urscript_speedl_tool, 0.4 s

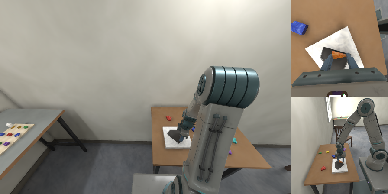R 258 649 377, 1 100 0, -37 0 -93, 45. Base. Camera 1519, 0 61 79, 100 0 0

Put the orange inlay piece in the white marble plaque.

speedl(in_tool([0.000, -0.001, 0.018, 0.00, 0.00, 0.00]), a=5)
rq_move(161)
set_base([0.000, 0.000, 0.000])
